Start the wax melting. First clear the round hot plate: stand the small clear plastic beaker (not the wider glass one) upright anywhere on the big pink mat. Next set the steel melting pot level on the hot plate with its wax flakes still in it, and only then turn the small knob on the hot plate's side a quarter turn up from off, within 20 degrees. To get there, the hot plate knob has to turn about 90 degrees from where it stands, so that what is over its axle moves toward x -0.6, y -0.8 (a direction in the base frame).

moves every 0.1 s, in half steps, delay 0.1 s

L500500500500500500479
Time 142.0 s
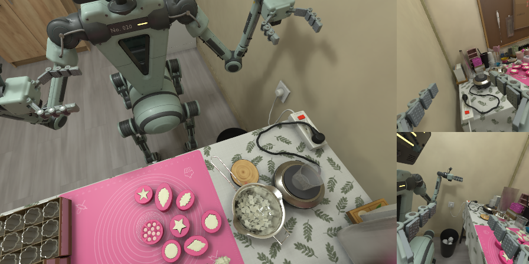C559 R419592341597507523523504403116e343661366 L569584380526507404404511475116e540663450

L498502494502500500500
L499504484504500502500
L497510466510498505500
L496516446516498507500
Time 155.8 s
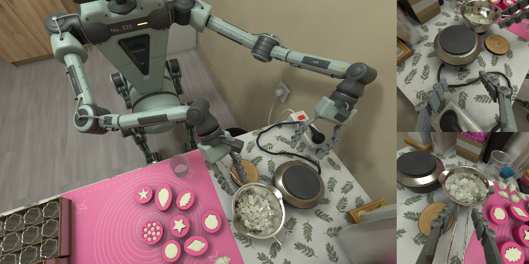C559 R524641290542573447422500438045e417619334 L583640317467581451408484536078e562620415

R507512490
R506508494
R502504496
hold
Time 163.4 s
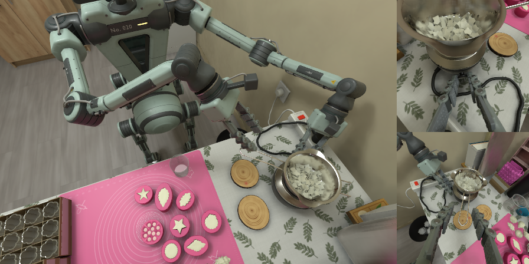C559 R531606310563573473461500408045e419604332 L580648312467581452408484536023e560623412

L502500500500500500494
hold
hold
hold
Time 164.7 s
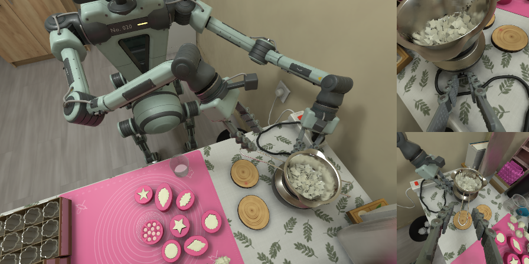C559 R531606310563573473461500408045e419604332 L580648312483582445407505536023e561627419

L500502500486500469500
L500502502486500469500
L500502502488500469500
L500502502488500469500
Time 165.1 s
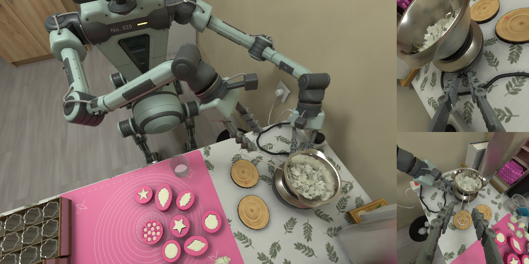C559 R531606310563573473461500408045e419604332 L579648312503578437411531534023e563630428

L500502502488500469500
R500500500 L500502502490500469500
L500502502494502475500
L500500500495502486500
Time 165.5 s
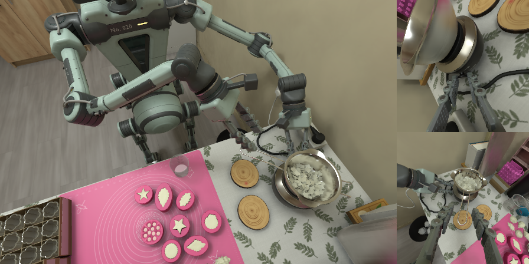C559 R531606310563573473461500408045e419604332 L579648313521568430422555529023e563631436

L500500500498502494500
hold
hold
L500500500500500498510
L500500500500500498508
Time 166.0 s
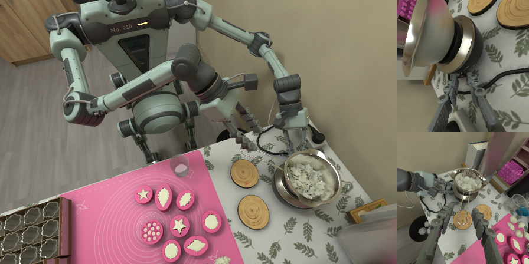C559 R531606310563573473461500408045e419604332 L579648313524566429424558529023e563631438

hold
hold
hold
hold
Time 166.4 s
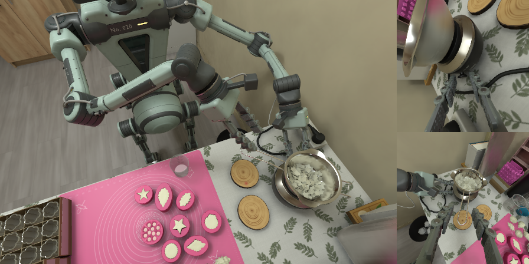C559 R531606310563573473461500408045e419604332 L579648313525566429425559529033e563631438

hold
hold
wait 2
L500500500503500508500
L500500500507500515500
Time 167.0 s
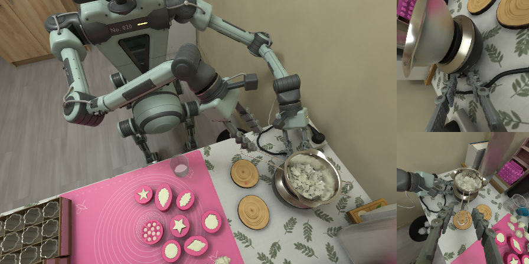C559 R531606310563573473461500408045e419604332 L579648313523567430423557530031e563631437

L502500500508500523500
L502500500510500529500
L502498500512500531500
L502498498512500531500
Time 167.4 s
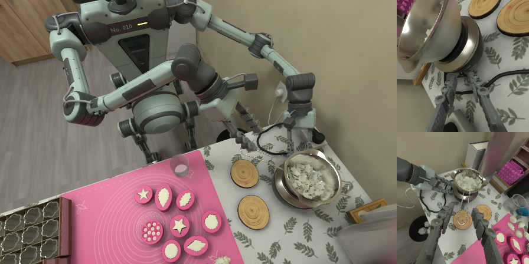C559 R531606310563573473461500408045e419604332 L579648313508576435414538533031e563630432

L502498498512500531500
L502500500514500531500
L502500500514500531500
L502500498512500531500
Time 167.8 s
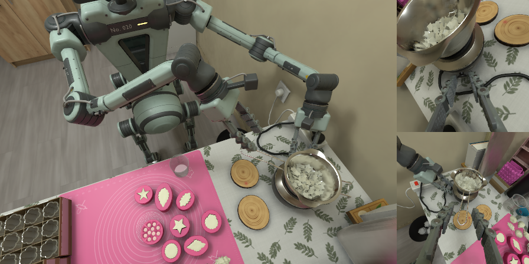C559 R531606310563573473461500408045e419604332 L580648312491581442408516536031e562628426

L504500498512500531500
L502500498512500531500
L502500498510500525500
L502500500507500517500
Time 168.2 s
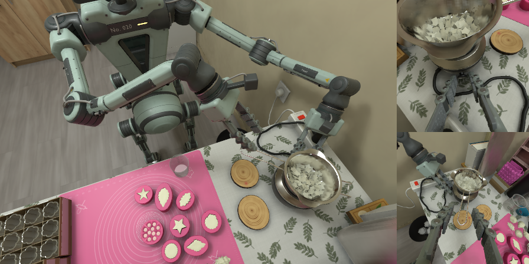C559 R531606310563573473461500408045e419604332 L580648312471581450407490536031e561625416

hold
L500500500
L500498500500498500500
L500500500
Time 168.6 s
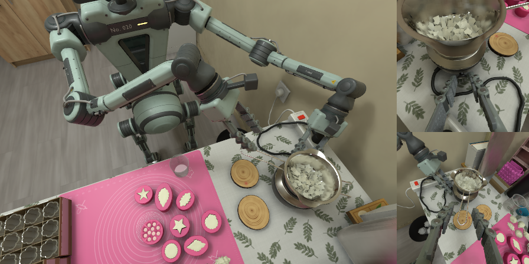C559 R531606310563573473461500408045e419604332 L580648312467581451408485536031e560623413

L500500500500500500500
L500500500500500500487
hold
hold
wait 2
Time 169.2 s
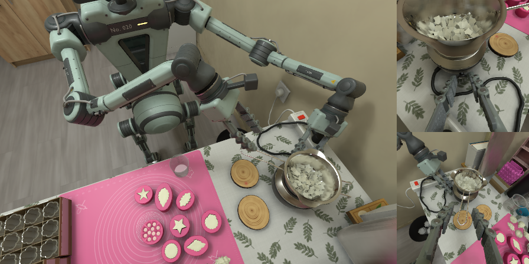C559 R531606310563573473461500408045e419604332 L580648312467581451408484536030e560623413

hold
hold
L500500500500500500494
hold
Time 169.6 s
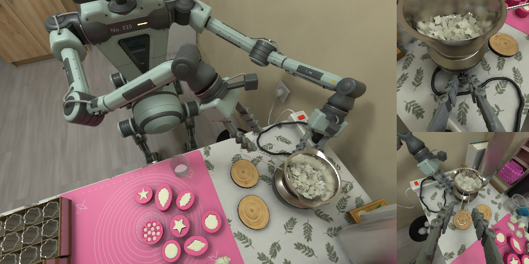C559 R531606310563573473461500408045e419604332 L580648312467581451408484536023e560623413

hold
L500500500498500494500
L498500500495500486500
L498500500492500477500
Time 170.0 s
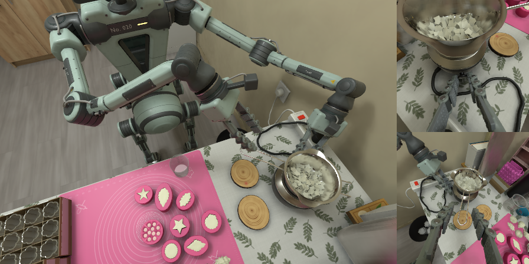C559 R531606310563573473461500408045e419604332 L580648312469581451408486536023e560623413

L498500502490500471500
L498500502488500469500
L498502502488502471500
L498502502488502471500e503516534
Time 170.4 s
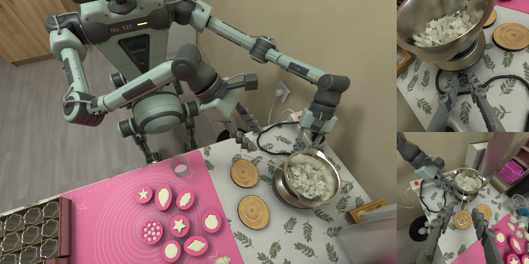C559 R531606310563573473461500408045e419604332 L580648312487582444407509535023e562627422

L498502502488502469500
L498502502488502469500
L500502502488502469500
L500502500490502469500
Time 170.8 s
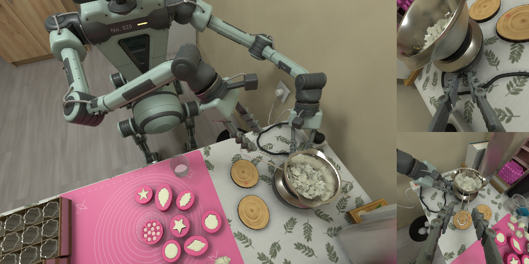C559 R531606310563573473461500408045e419604332 L579648312506577436412535533023e563630431

L500502500490502471500
L500502500492502477500
L500502500495502486500
L500500500499502492500
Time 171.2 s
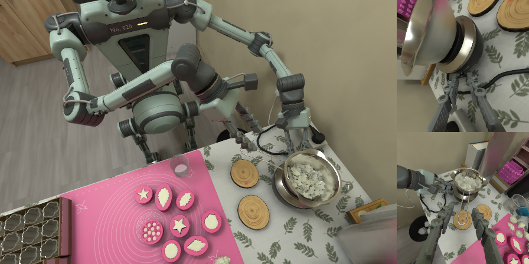C559 R531606310563573473461500408045e419604332 L579648313522568430423556529023e564631437

hold
hold
L500500500500500500510
L500500500500500500508
hold
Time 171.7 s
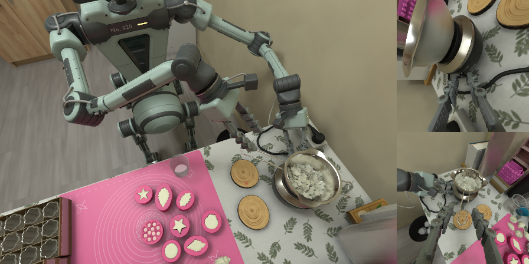C559 R531606310563573473461500408045e419604332 L579648313524566429425559529023e564631438

hold
hold
hold
hold
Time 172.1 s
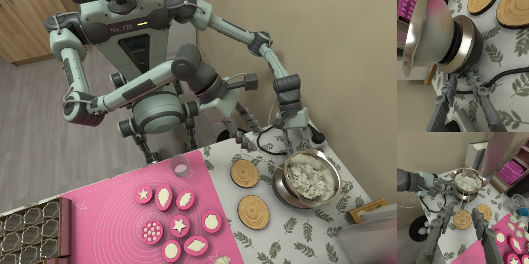C559 R531606310563573473461500408045e419604332 L579648313524566429425559529031e564631438

hold
L497492508
L493480519
L489462537498502502500
L490448553496504502500
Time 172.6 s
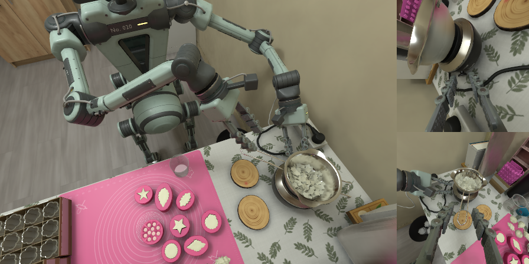C559 R531606310563573473461500408045e419604332 L578645316524566429425559529031e564630440

L489446563494506502500
L489448561494506504500
L493462546496504504500
L496476528498504504500
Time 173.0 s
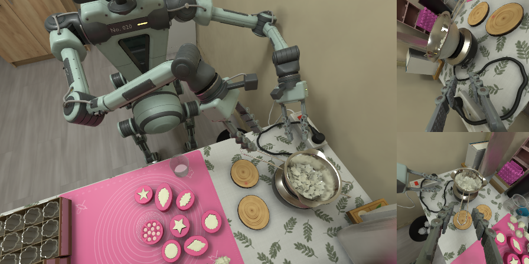C559 R531606310563573473461500408045e419604332 L576633328520563425425559529031e568619455

L499490512
R500500500
L500500500
hold
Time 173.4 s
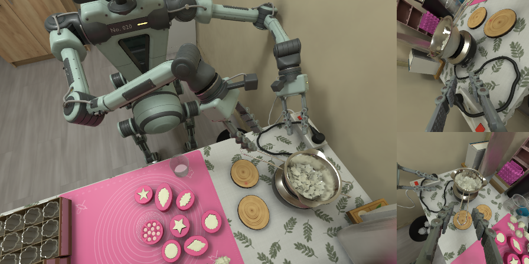C559 R531606310563573473461500408045e419604332 L575631331518562424424558530031e568614460

hold
hold
hold
hold
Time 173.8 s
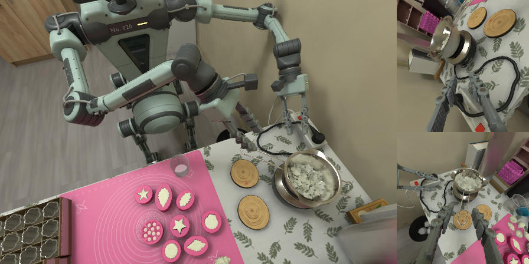C559 R531606310563573473461500408045e419604332 L575631331518563424424558530031e568614460

hold
hold
hold
hold
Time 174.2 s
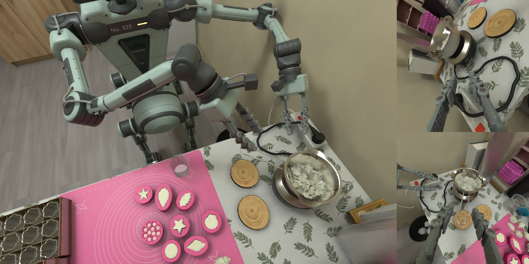C559 R531606310563573473461500408045e419604332 L575631331518563424424558530031e568614460

done
